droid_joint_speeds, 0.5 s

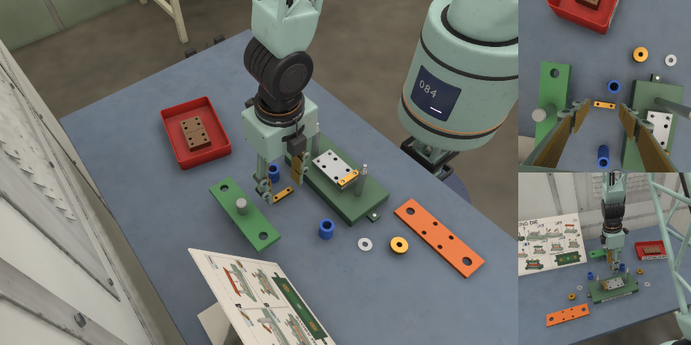R joints 2 43 127 2 10 -94, 627 -21 51, 0 1 -100, -100 1 0, 73. Torso joints 220. Base. Camera 929 376 790, -31 -50 -81, -81 59 -6

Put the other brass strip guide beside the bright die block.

[0.00, 0.03, 0.00, -0.05, -0.03, 0.07, 0.58, 0.000, 0.000, 0.000, 0.000]
